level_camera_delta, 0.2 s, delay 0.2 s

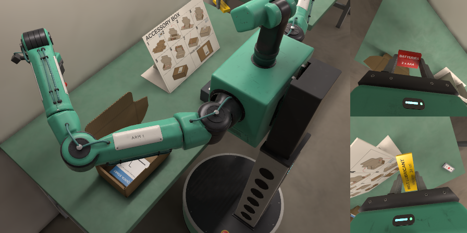R 224 920 1363, 0 100 1, 90 -1 43, 35. L -422 852 767, 0 100 0, 16 0 99, 59. Base. Camera 2017, 0 80 60, 100 0 0

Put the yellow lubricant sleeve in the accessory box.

R443497401499500500489 L500500500500500500489 B500500500
